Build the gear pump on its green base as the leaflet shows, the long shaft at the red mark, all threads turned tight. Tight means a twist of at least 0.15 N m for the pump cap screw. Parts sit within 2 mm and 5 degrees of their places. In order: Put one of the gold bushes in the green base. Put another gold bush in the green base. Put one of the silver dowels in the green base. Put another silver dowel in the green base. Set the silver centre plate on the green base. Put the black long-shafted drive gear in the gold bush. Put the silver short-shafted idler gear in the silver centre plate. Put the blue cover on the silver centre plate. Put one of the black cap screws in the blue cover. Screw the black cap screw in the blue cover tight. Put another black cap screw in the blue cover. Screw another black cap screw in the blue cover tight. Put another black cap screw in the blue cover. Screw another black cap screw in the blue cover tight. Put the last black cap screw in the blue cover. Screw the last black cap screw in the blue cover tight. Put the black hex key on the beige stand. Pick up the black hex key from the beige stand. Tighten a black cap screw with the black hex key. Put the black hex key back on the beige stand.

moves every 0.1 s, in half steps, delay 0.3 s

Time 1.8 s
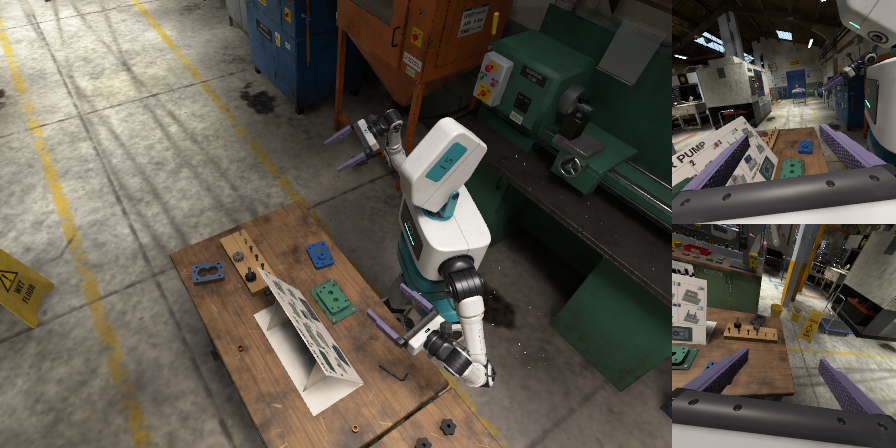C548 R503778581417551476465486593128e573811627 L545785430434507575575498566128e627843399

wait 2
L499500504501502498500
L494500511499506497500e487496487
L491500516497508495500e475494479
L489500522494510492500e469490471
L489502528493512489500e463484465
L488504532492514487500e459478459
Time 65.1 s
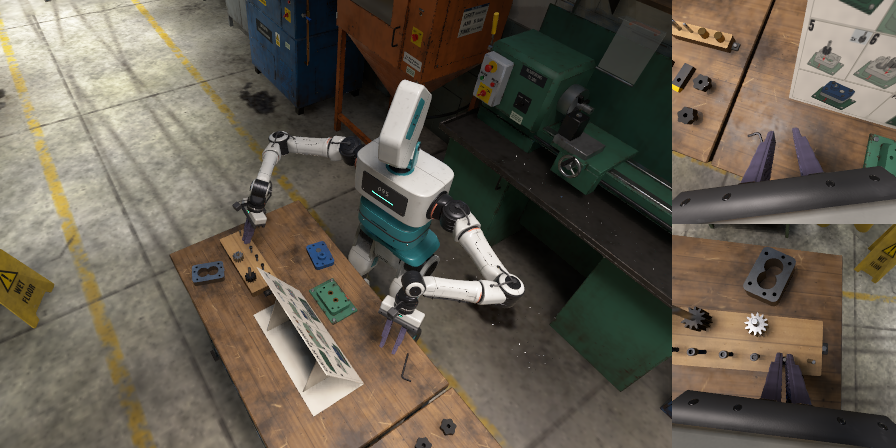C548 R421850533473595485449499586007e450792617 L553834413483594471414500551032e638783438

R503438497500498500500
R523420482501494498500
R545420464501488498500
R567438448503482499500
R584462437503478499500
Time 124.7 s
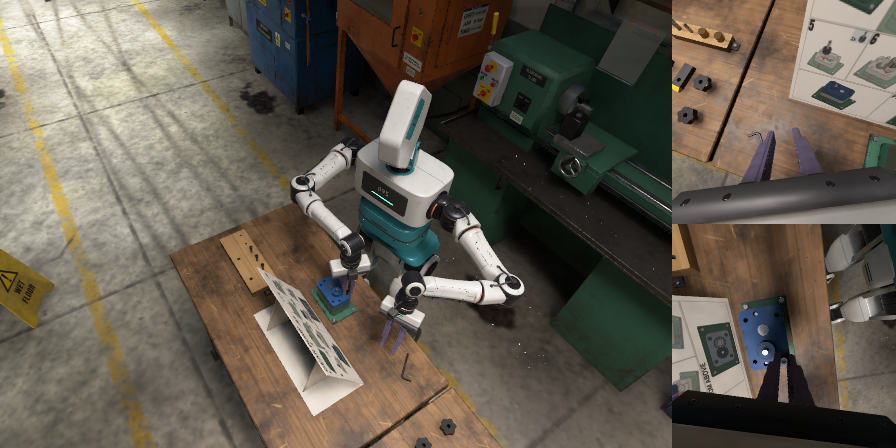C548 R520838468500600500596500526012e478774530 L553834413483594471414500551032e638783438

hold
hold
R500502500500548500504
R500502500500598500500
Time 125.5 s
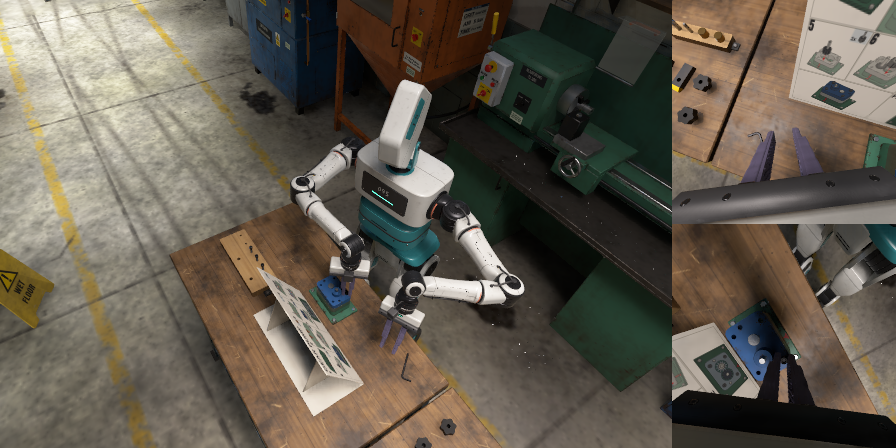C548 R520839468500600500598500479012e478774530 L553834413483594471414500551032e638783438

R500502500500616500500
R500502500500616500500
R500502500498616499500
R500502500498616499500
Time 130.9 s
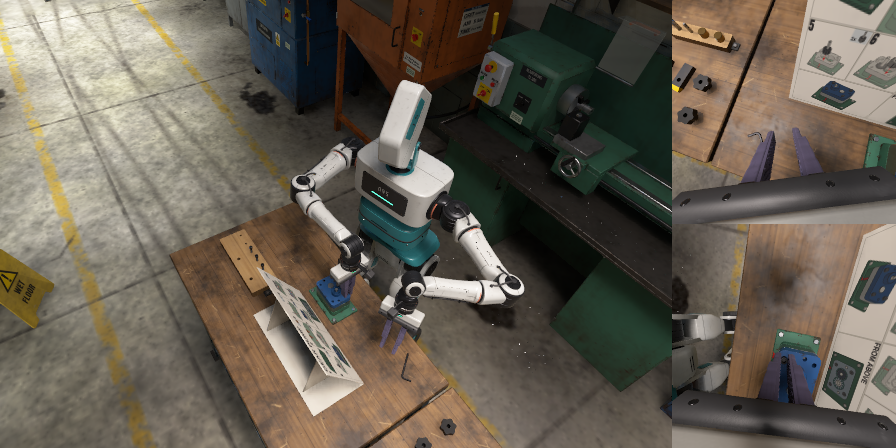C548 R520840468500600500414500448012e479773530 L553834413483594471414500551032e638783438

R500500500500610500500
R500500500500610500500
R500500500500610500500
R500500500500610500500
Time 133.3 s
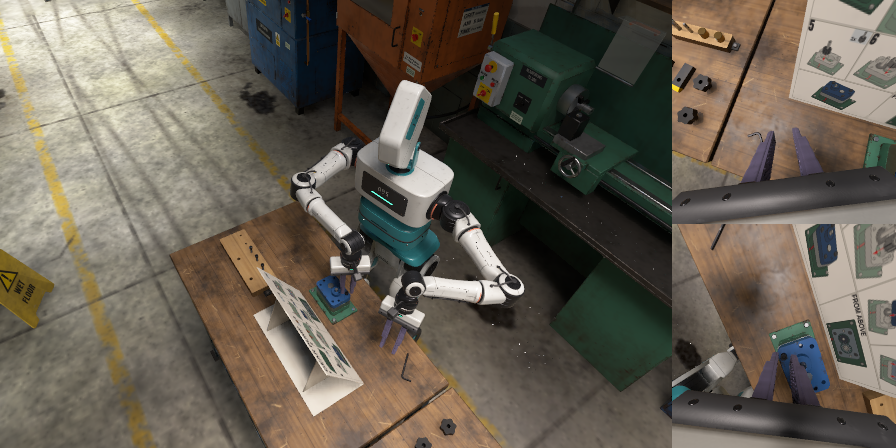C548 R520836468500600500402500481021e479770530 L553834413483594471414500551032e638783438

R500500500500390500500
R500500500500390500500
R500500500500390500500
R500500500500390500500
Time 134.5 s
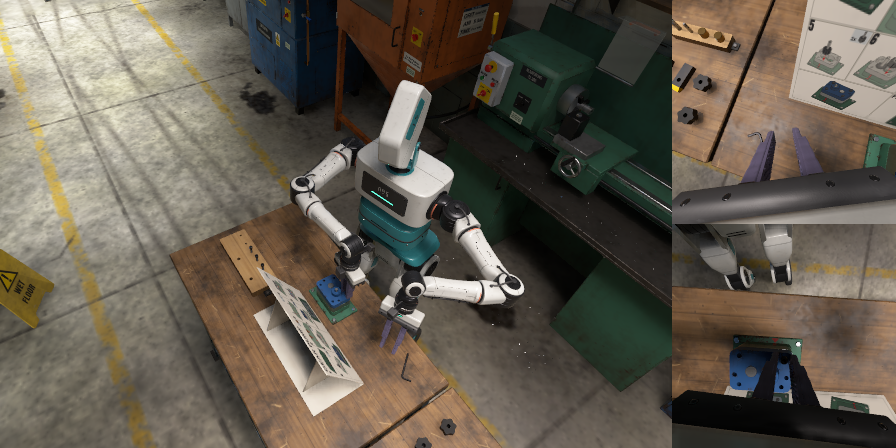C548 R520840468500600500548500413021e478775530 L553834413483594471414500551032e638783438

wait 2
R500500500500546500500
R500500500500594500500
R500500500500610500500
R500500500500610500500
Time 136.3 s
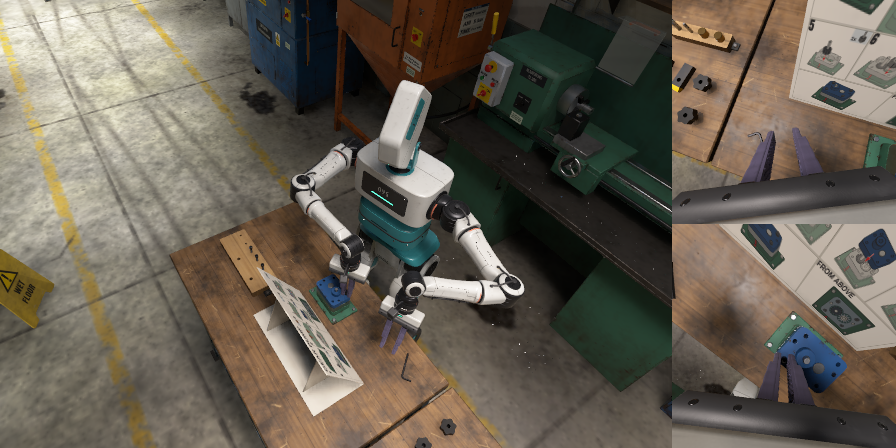C548 R520840468500600500414500550012e478772530 L553834413483594471414500551032e638783438

R500500500500610500500
R500500500500610500510
R500500500500610500504
R500496500500596500500
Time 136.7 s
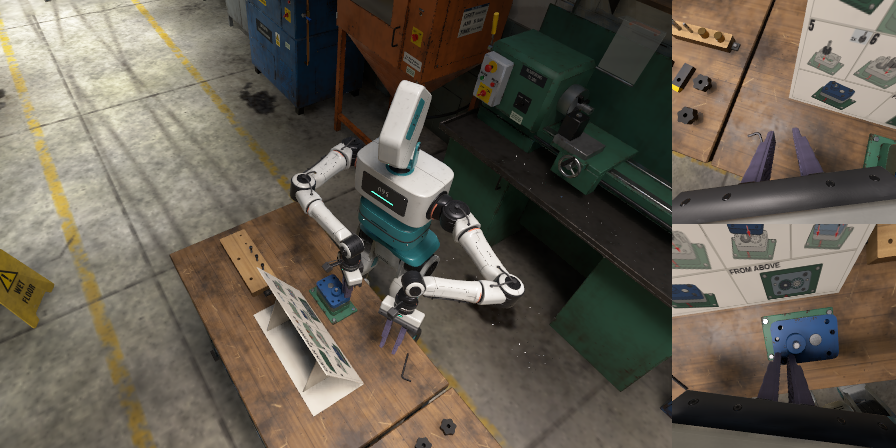C548 R520840468500600500481500598012e479771530 L553834413483594471414500551032e638783438

R500484500500516500500
R500470500500432500500
R499478502500396500500
R500494500500390500505
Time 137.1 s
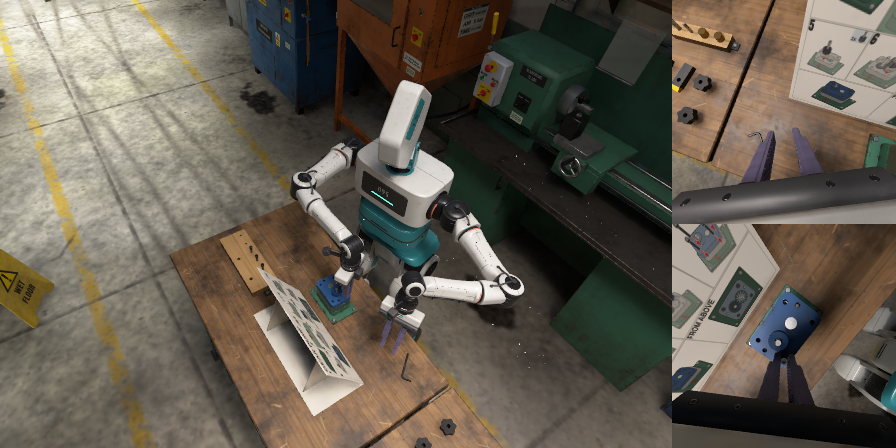C548 R520840468500600500549500587017e479770530 L553834413483594471414500551032e638783438

R500502500500388500500
R500500500500388500500
R500500500500390500500
R500500500500390500500
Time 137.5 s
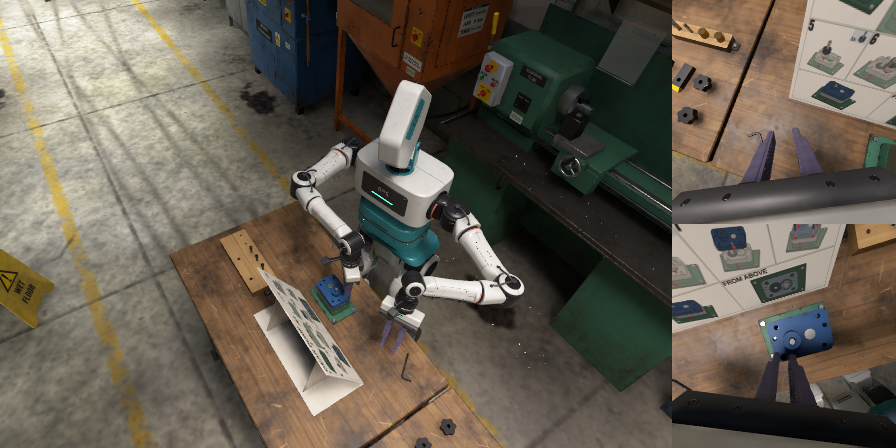C548 R520836468500600500474500596016e479769531 L553834413483594471414500551032e638783438

R500500500500390500500
R500500500500390500500
R500500500500390500500
R500500500500390500500
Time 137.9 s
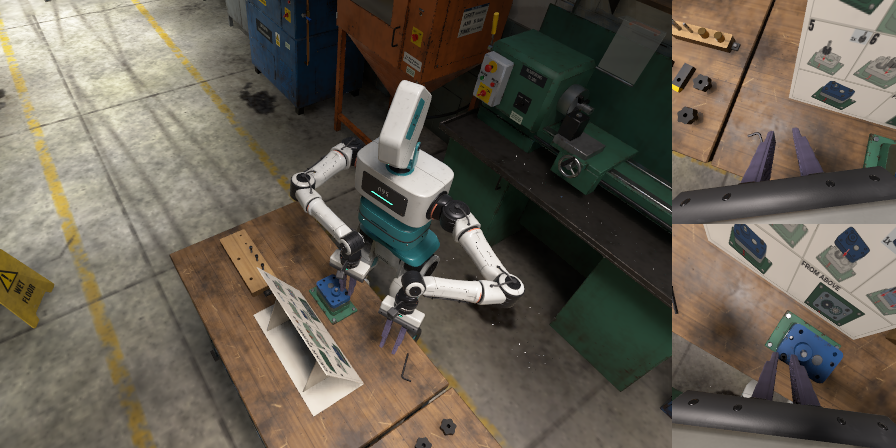C548 R520836468500600500410500543021e478770531 L553834413483594471414500551032e638783438

R500500500500390500500
R500502500500390500500
R500502500500388500500
R500500500500388500500
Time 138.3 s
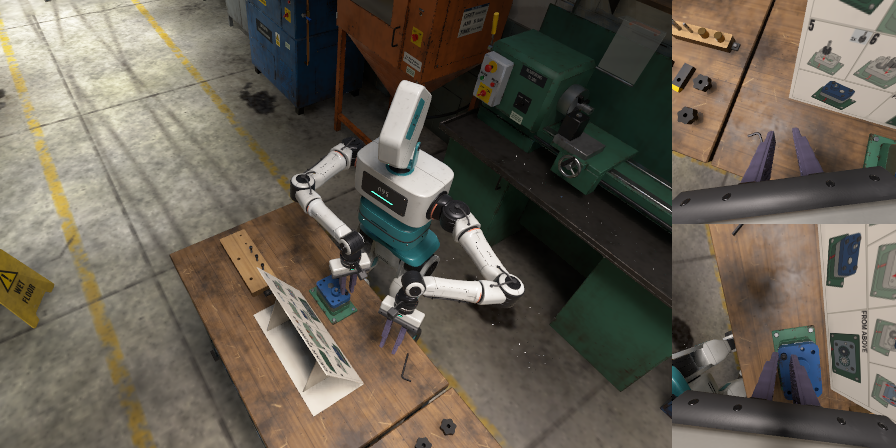C548 R520836468500600500408500461021e478772530 L553834413483594471414500551032e638783438

R500498500500390500500
R500500500500390500500
R500500500500390500500
R500502500500398500500
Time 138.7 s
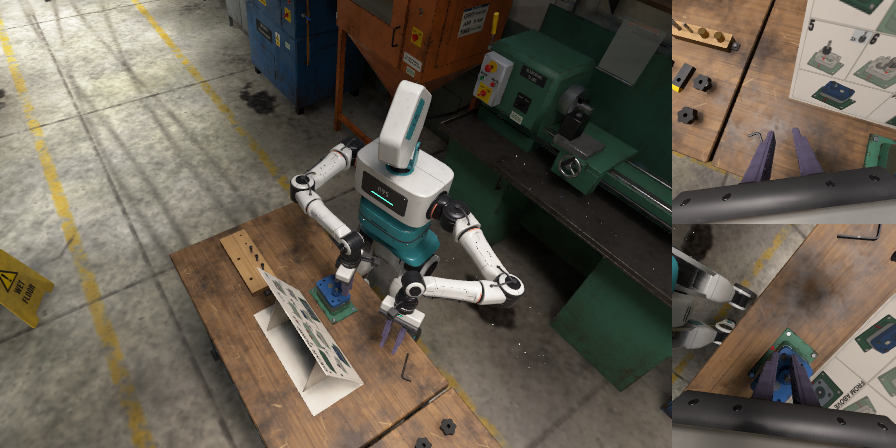C548 R520836468500600500470500405021e478773530 L553834413483594471414500551032e638783438

R500516500500438500500
R500528500500478500487
R500520500
hold
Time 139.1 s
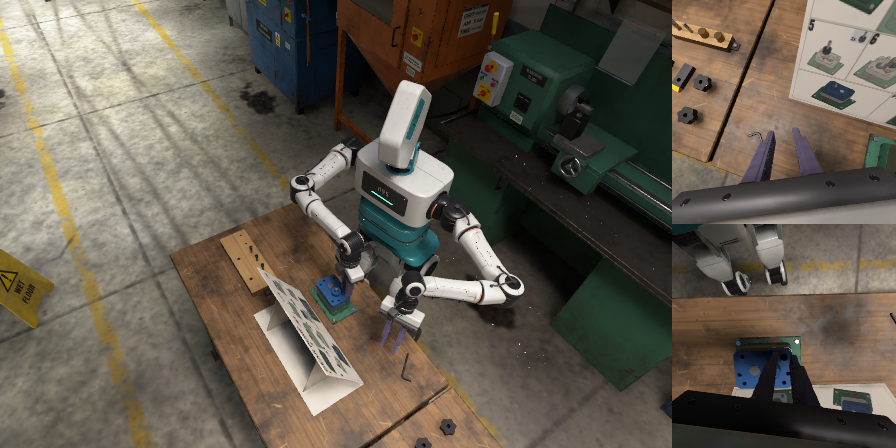C548 R520837468500600500545500411021e478774530 L553834413483594471414500551032e638783438

hold
hold
hold
R500500500501548503500
R500500500502596501500
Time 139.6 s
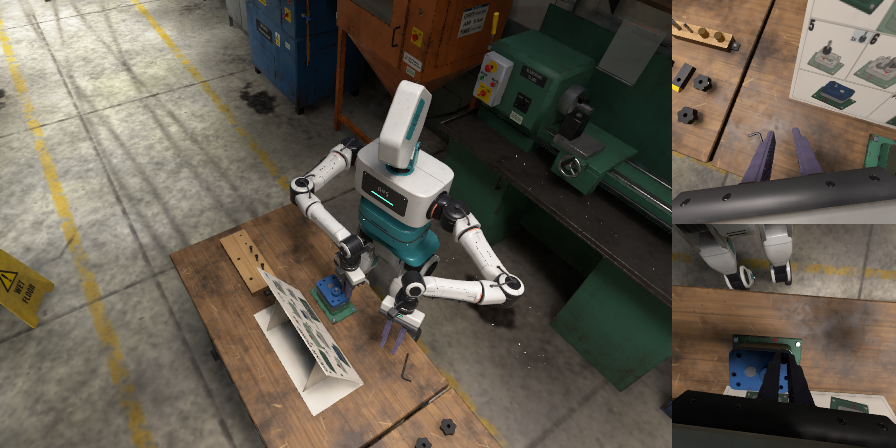C548 R520840468500600500549500413012e478776530 L553834413483594471414500551032e638783438

R500500500500610500500
R500500500498610499500
R500500500498610499500
R500500500500610500500
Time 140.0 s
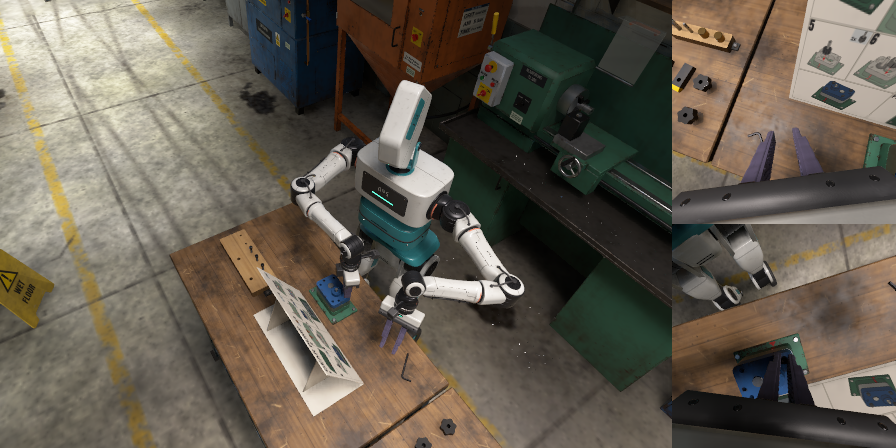C548 R520840468500600501504501400012e479775530 L553834413483594471414500551032e638783438

R500500500500610500500
R500500500500610500500
R500500500500610500500
R500500500500610500500
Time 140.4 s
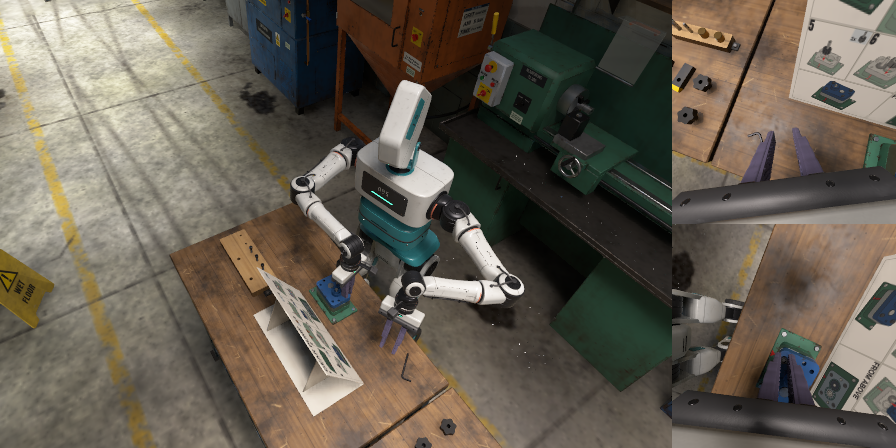C548 R520840468500600500427500431012e478775530 L553834413483594471414500551032e638783438

R500500500500612500500
R500500500500612500500
R500500500500610500500
R500500500500610500500
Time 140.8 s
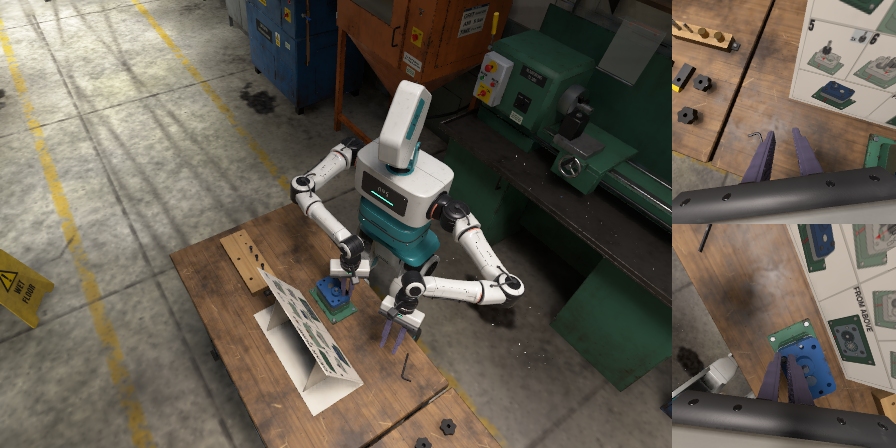C548 R520840468500600500400500509012e478774530 L553834413483594471414500551032e638783438

R500500500500610500500
R500500500500610500500
R500500500500610500500
R500500500500610500510
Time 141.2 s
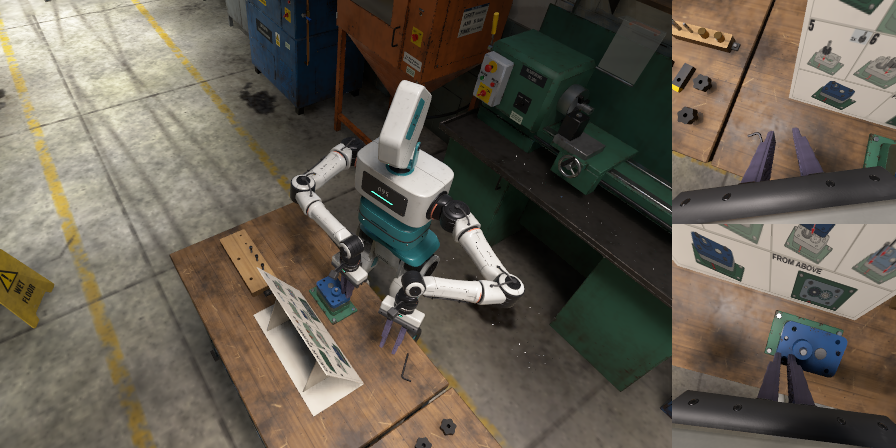C548 R520840468500600500442500581012e479773530 L553834413483594471414500551032e638783438

R500500500500610500504
R500498500500596500500
R500484500500516500500
R500472500500432500500
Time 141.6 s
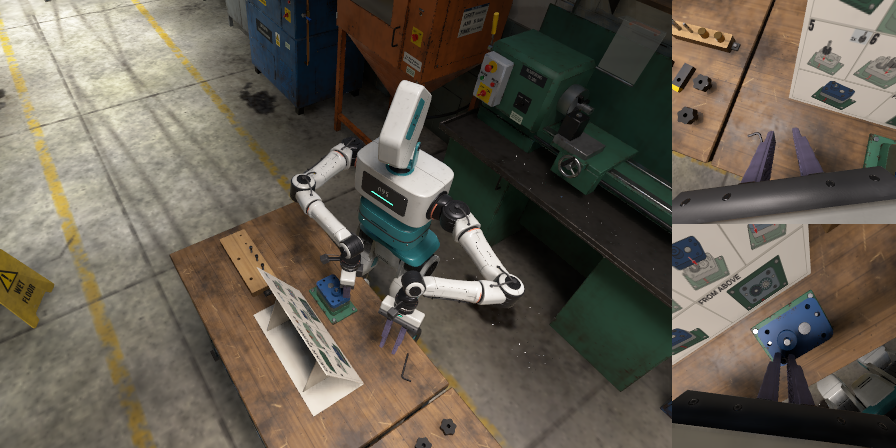C548 R520840468500600500523500597012e479772530 L553834413483594471414500551032e638783438

R500480500500396500500
R499494502500390500505
R500500500500388500500
R500500500499388502500
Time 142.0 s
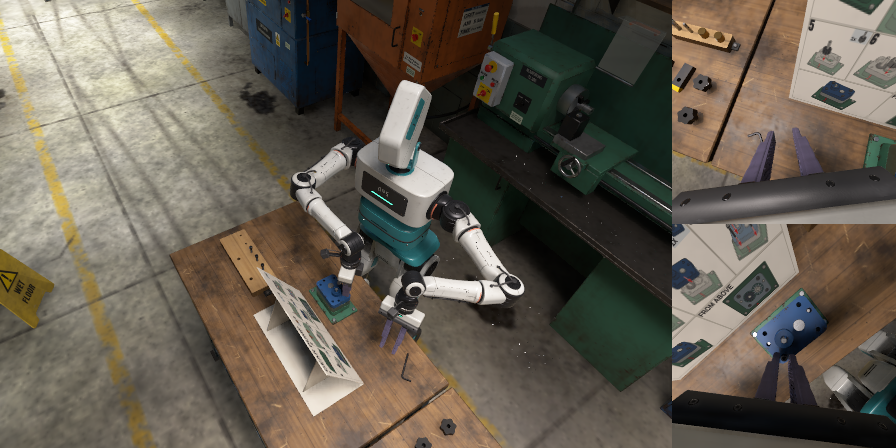C548 R520837468500600500516500599016e479770531 L553834413483594471414500551032e638783438

R500500500499390502500
R500500500500390500500
R500500500500390500500
R500500500500390500500
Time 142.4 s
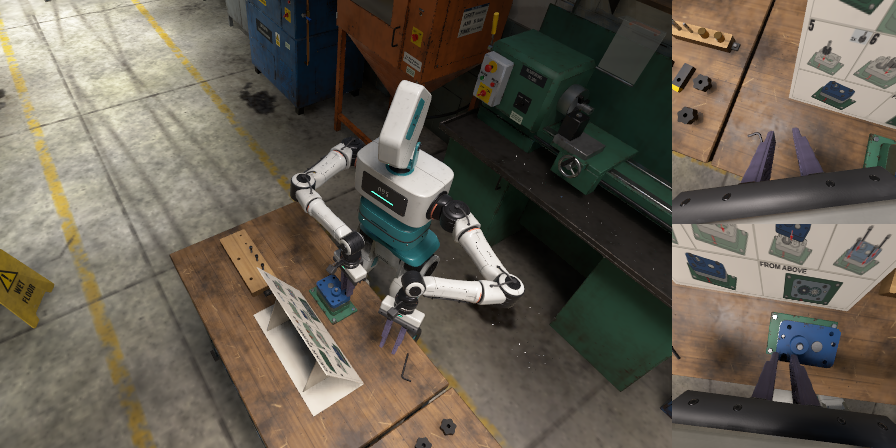C548 R520836468500600500436500577021e479771530 L553834413483594471414500551032e638783438

R500500500500390500500
R500502500500390500500
R500502500500390500500
R500500500500390500500
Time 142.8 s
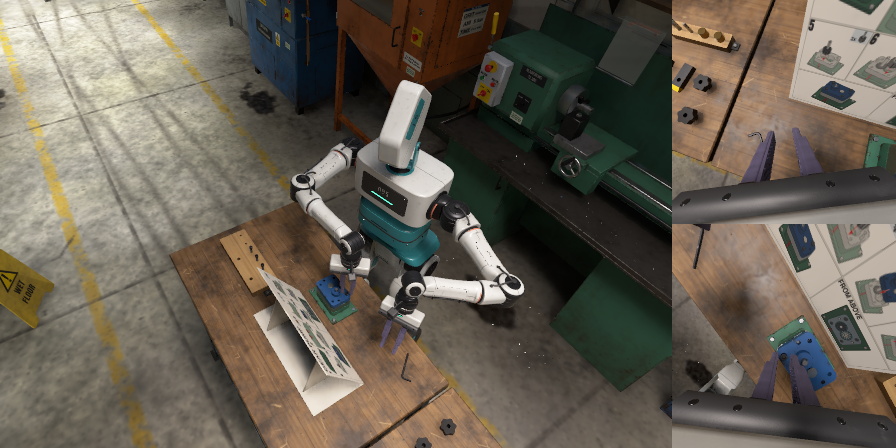C548 R520836468500600500400500502021e478772530 L553834413483594471414500551032e638783438

R500498500502390501500
R500500500502390501500
R500500500500388500500
R500500500500388500500
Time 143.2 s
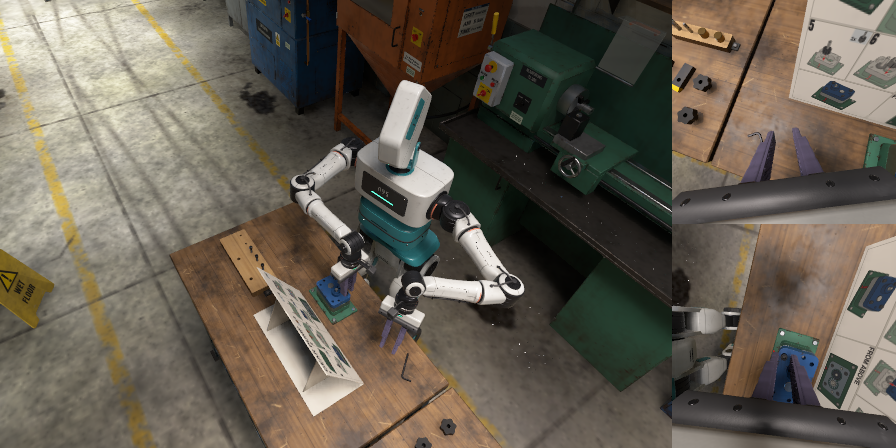C548 R520836468500600500433500426021e478773530 L553834413483594471414500551032e638783438

R500500500500390500500
R500502500500398500500
R500516500500438500500
R500528500500480500487
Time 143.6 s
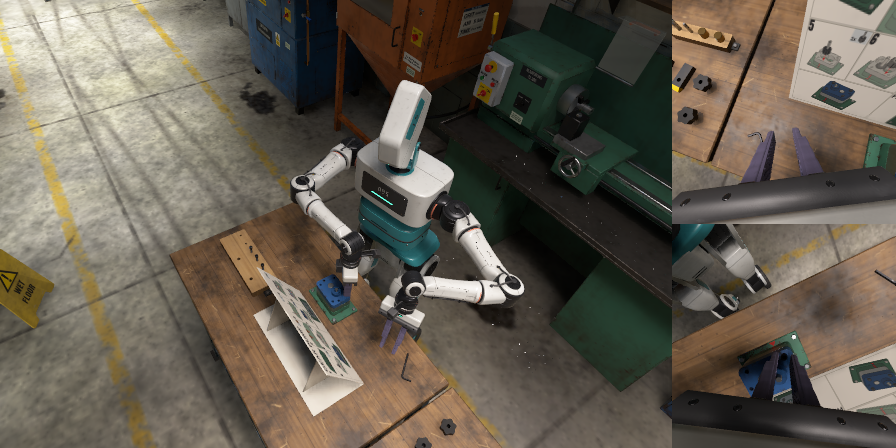C548 R520836468500600500512500401021e478774530 L553834413483594471414500551032e638783438

R500520500
R500506500500500500500
hold
hold
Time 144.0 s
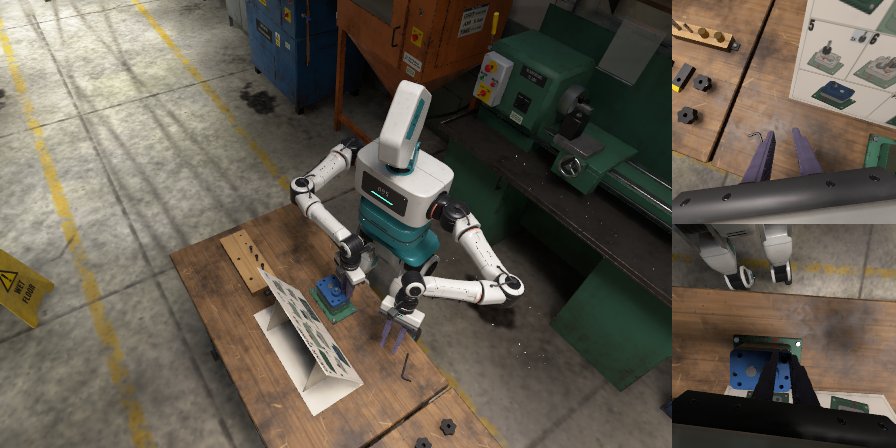C548 R520840468500600500549500413021e478776530 L553834413483594471414500551032e638783438

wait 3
R500500500500548500500
R500500500500594500500
R500500500500608500500
R500500500500610500500
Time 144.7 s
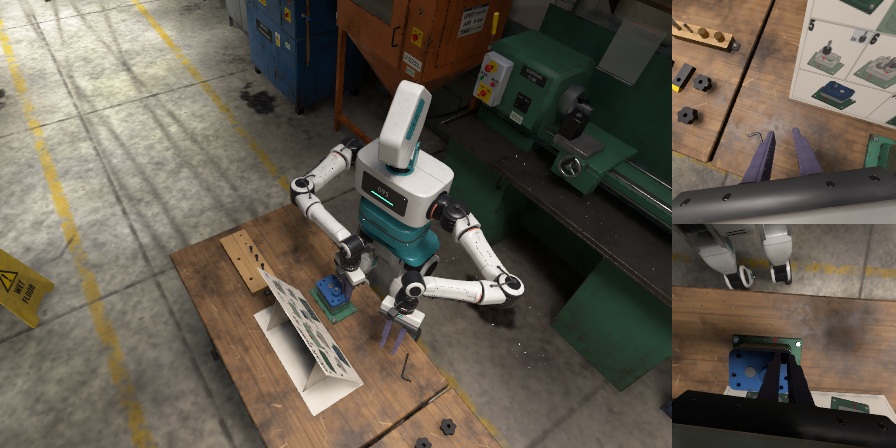C548 R520840468500600500544500410012e478776530 L553834413483594471414500551032e638783438

R500500500500612500500
R500500500500610500500
R500500500500610500500
R500500500500610500500
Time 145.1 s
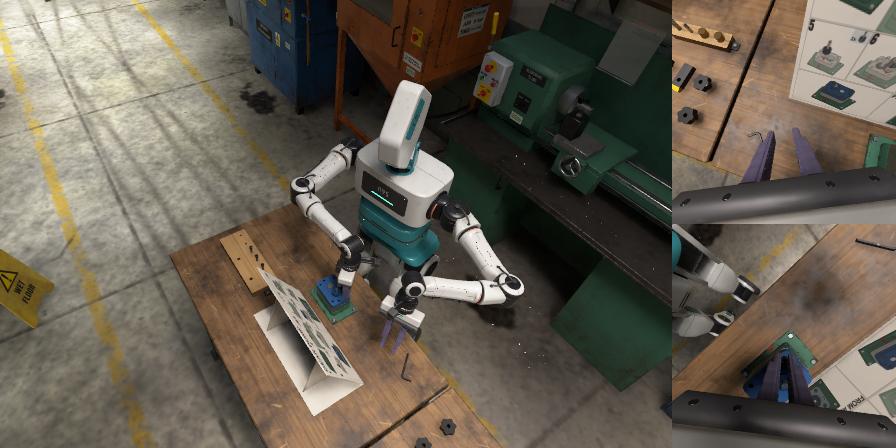C548 R520840468500600500462500407012e478776530 L553834413483594471414500551032e638783438

R500500500498610499500e497504501
R500500500498610499500
R500500500500610500500
R500500500500612500500
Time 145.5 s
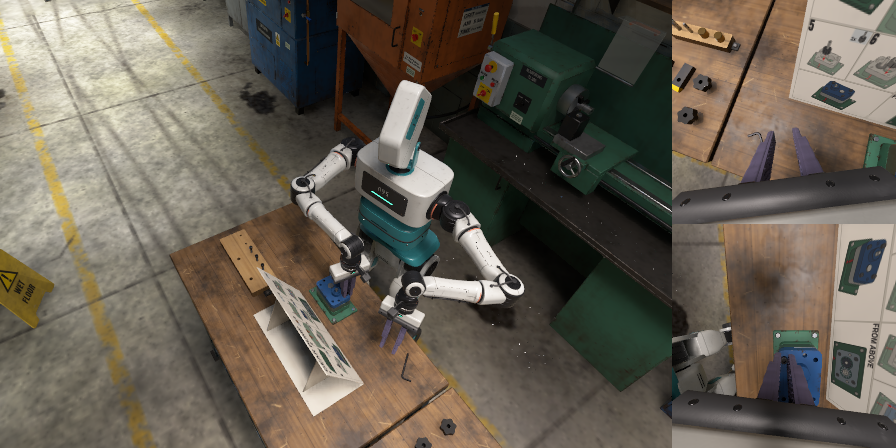C548 R520840468500600500406500467012e479775530 L553834413483594471414500551032e638783438

R500500500500612500500
R500500500500610500500
R500500500500610500500
R500500500500610500500
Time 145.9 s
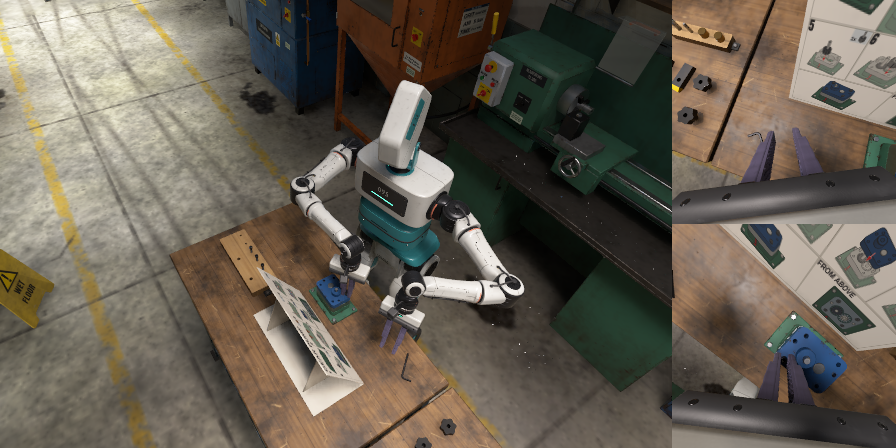C548 R520841468500600500414500550012e478775530 L553834413483594471414500551032e638783438

R500500500500610500500
R500500500500610500510
R500500500500610500504
R500498500500596500500
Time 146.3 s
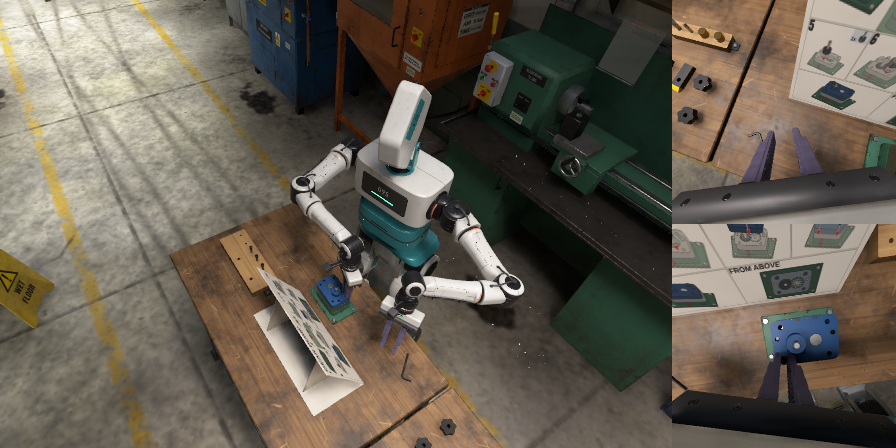C548 R520841468500600500481500598012e478774530 L553834413483594471414500551032e638783438

R500486500500516500500
R500472500500432500500
R500480500500396500500
R499494502500390500505
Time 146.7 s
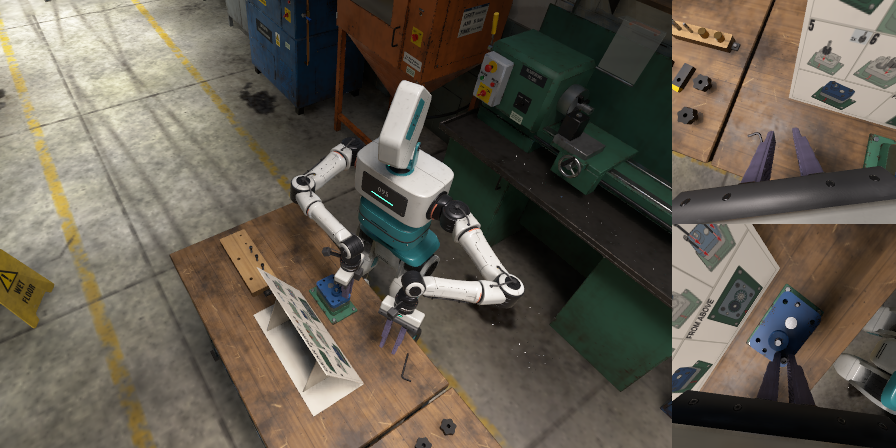C548 R520840468500600500549500587022e479773530 L553834413483594471414500551032e638783438

R499500502500388500500
R500500500500388500500
R501500498500390500500
R500500500500390500500
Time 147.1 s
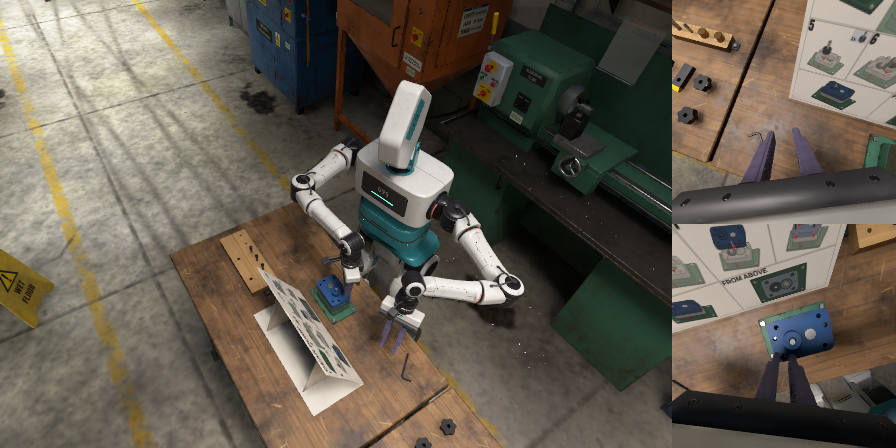C548 R520837468500600500474500596016e479772530 L553834413483594471414500551032e638783438

R500500500500390500500
R500500500500390500500
R500500500500390500500
R500500500500390500500
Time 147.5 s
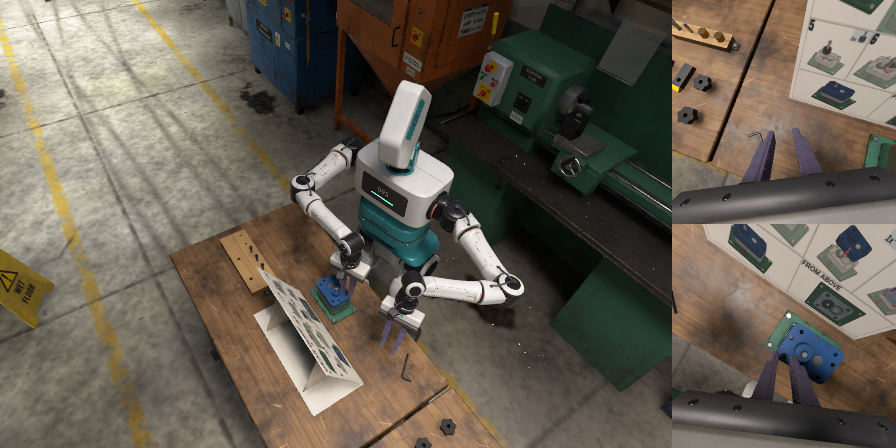C548 R520837468500600500410500543021e479773530 L553834413483594471414500551032e638783438

R500500500500390500500
R500500500500390500500
R500500500500388500500
R500500500500388500500
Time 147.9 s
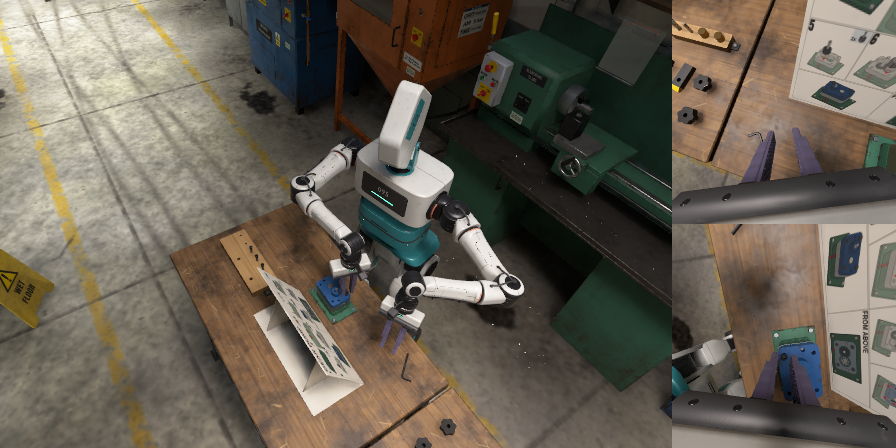C548 R520837468500600500408500461021e479774530 L553834413483594471414500551032e638783438

R500500500500390500500
R500500500500390500500
R500500500500390500500
R500504500500398500500
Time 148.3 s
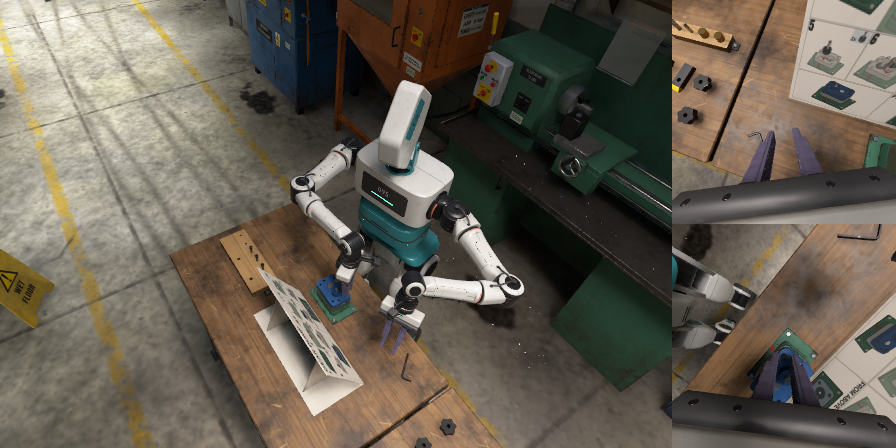C548 R521837468500600500470500405021e478774530 L553834413483594471414500551032e638783438

R500516500500438500500
R500526500502480501487
R500520500
R500508500500500500500
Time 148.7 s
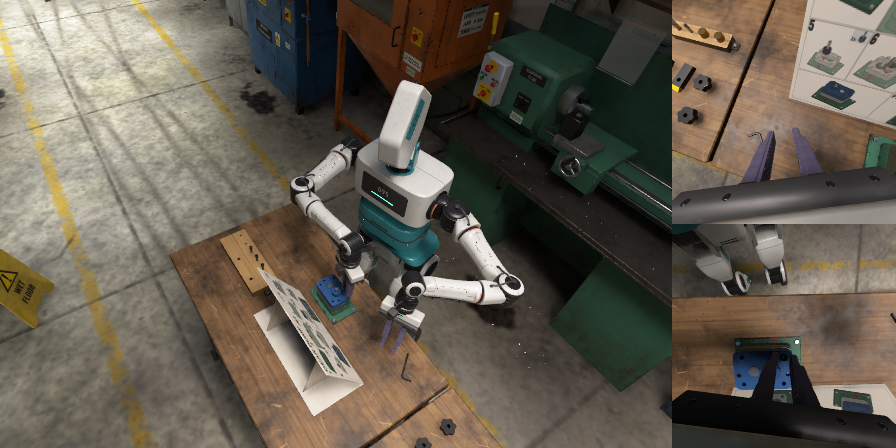C548 R521837468500600500545500411021e478775530 L553834413483594471414500551032e638783438

hold
hold
hold
hold
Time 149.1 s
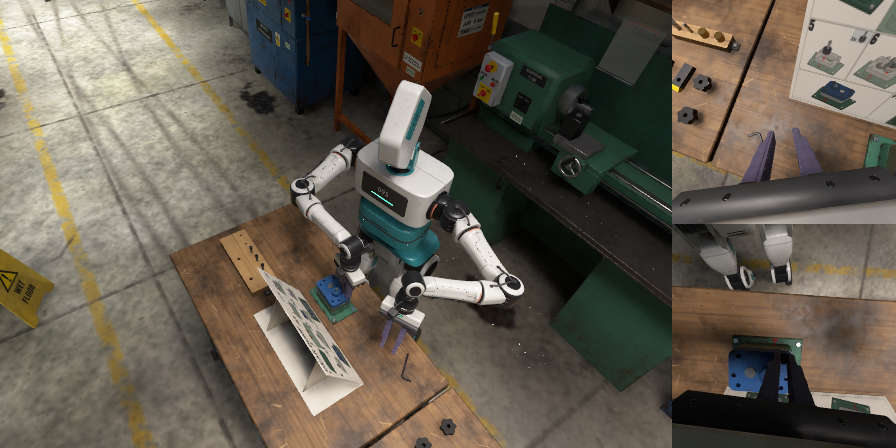C548 R521841468500600500549500413012e478777530 L553834413483594471414500551032e638783438

hold
R500500500500548500500
R500500500500594500500
R500500500500608500500
R500500500500610500500
R500500500500610500500
R500500500500610500500e500502500
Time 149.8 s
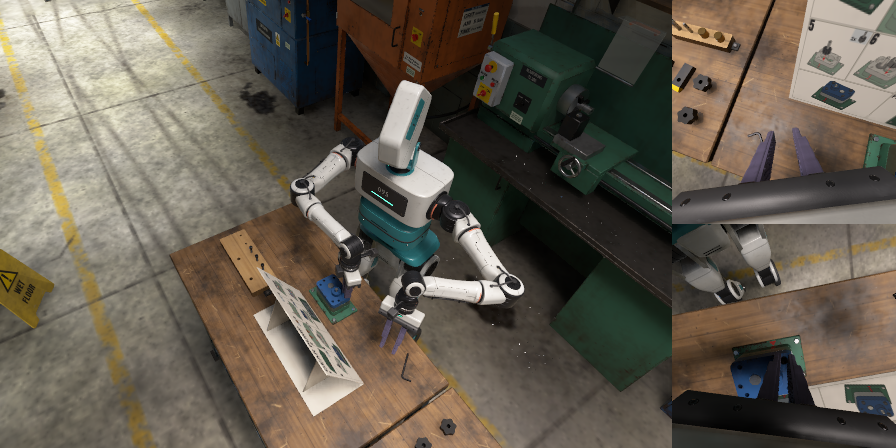C548 R521841468500600500515500401012e478777530 L553834413483594471414500551032e638783438

R500500500500610500500
R499500502500610500500
R499500502500610500500
R499500502500610500500
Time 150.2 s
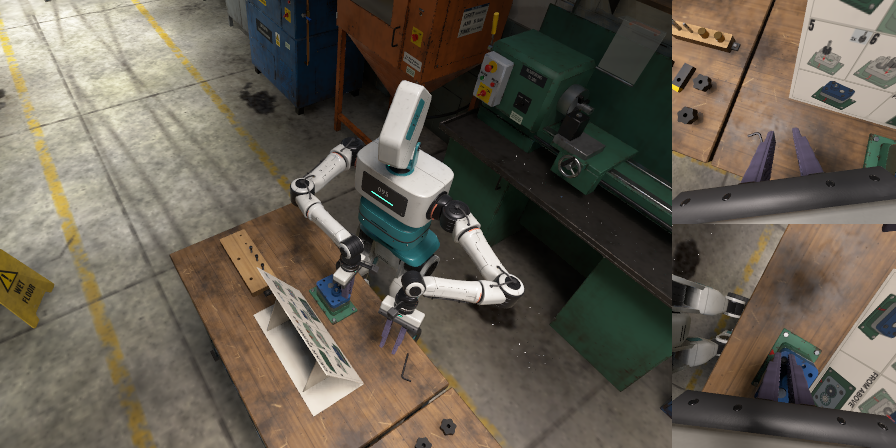C548 R521841468500600500435500424012e478777530 L553834413483594471414500551032e638783438

R500500500500610500500e500502500
R500500500500610500500
R500500500500610500500
R499500502500610500500
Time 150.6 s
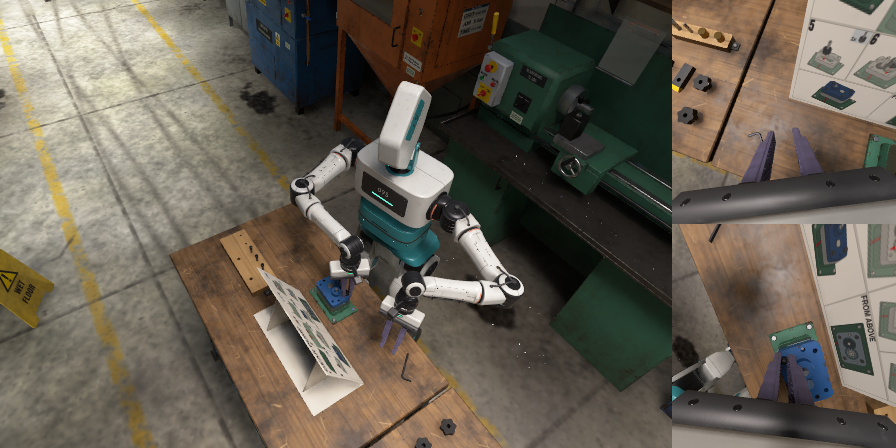C548 R520841468500600500400500498012e478776530 L553834413483594471414500551032e638783438

R500500500500610500500
R500500500500610500500
R500500500500610500500
R500500500500610500500e500502500
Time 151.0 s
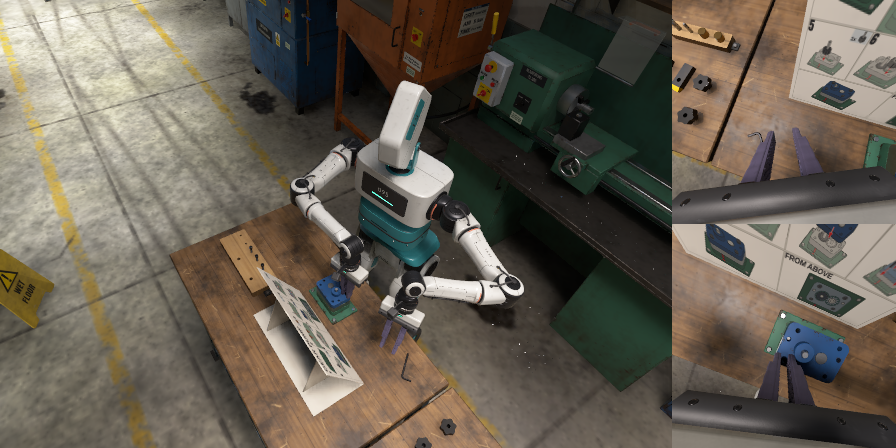C548 R520841468500600500433500574012e478776530 L553834413483594471414500551032e638783438

R500500500500610500500
R500500500500602500500
R500500500500564500500
R500500500500522500504
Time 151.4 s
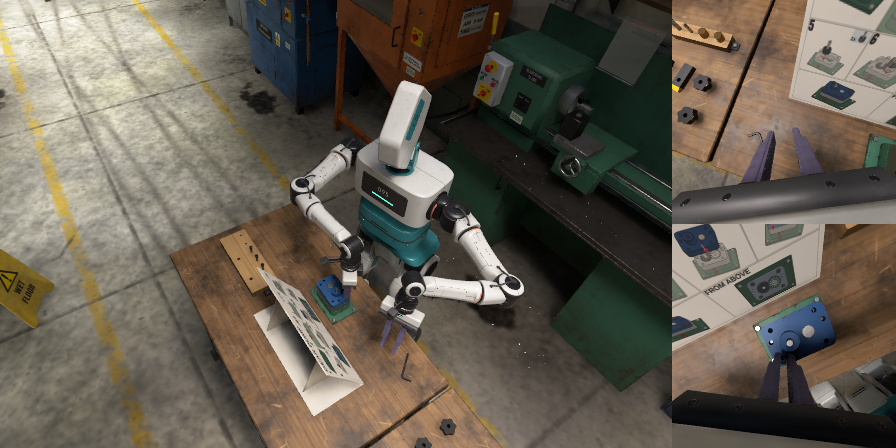C548 R520841468500600500511500599012e478776530 L553834413483594471414500551032e638783438

hold
hold
hold
hold
